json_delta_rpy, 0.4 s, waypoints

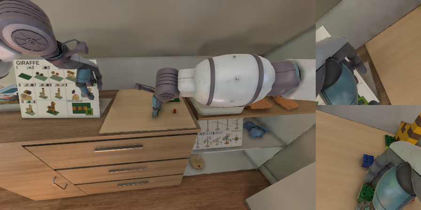R 694 119 884, 0 20 -98, 100 2 0, 45, tips 22 25 153, 29 90 155, 6 91 154. L 597 360 1023, -1 1 -100, -97 -26 1, 40, tips 22 -16 145, 22 -100 147, 9 -54 93. Base. Camera 263 18 1247, 79 16 -59, 20 -98 0

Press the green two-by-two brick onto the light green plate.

{"right": {"position": {"x": 0.0, "y": -0.3, "z": 0.0}, "grip": 0.30, "thumb": {"thumb_x": 0.0, "thumb_y": 5.0, "thumb_z": 0.0}, "index": {"index_x": 0.0, "index_y": -6.0, "index_z": 0.0}, "middle": {"middle_x": 0.0, "middle_y": -4.0, "middle_z": 0.0}}, "left": {"position": {"x": 0.0, "y": -0.4, "z": 0.2}, "thumb": {"thumb_x": -0.5, "thumb_y": 0.1, "thumb_z": 0.5}, "index": {"index_x": 0.0, "index_y": -0.7, "index_z": 0.5}, "middle": {"middle_x": 0.0, "middle_y": 0.0, "middle_z": -0.4}}, "base": {"forward": 0.1, "left": 0.0, "turn_left": 0.0}}
